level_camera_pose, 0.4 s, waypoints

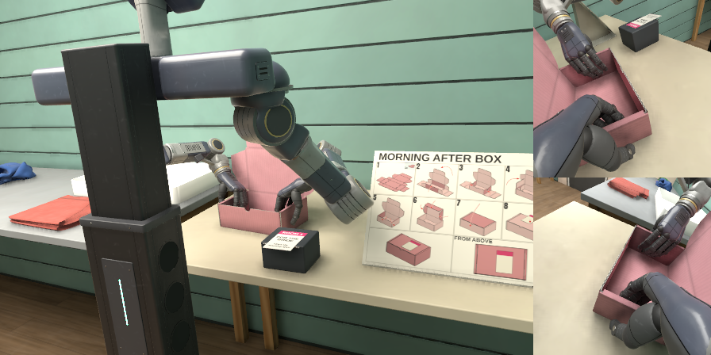R 26 494 1348, -12 96 -24, -83 3 56, 22, tips 17 30 123, 21 68 126, 3 67 125, -12 73 121, -28 66 110. L -171 496 1482, -20 95 -26, -83 -2 55, 24, tips 16 -28 124, 21 -66 125, 4 -67 124, -12 -67 121, -28 -70 109. Base. Camera 532, -2 25 97, 100 8 0
R506623587488596476417503556022t500500500i500500500m500500500r500500500l500500500 L457624620480595474417498555024t500500500i500500500m500500500r500500500l500500500 B500500500

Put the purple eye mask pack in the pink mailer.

R509606585502600496419504558044t498485501i500512500m500512500r500508500l501516500 L455609621494600492414499552035t499506500i500495500m500496501r500495500l501495500
